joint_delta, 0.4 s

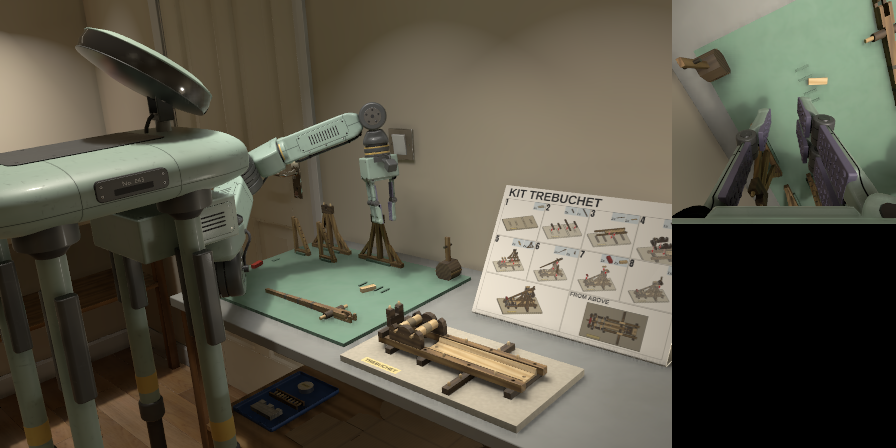R joints -49 109 72 90 63 104 65, 716 -22 1007, -6 -12 -99, -92 39 0, 28. Torso joints 589. Base. Camera -460 -1110 1454, 65 71 -28, 71 -69 -8

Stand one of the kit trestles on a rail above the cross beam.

R509503539311538514508500 B500500500
